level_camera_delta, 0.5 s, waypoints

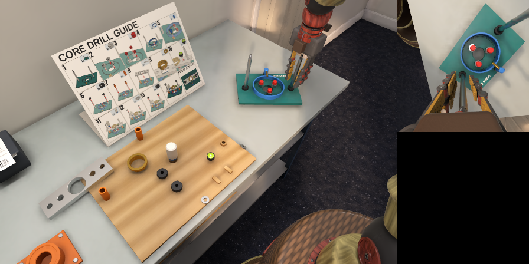R 327 632 741, 0 100 2, -63 -2 78, 33. Camera 700, -1 78 62, 100 1 0

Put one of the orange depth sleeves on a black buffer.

R501404497500500500500
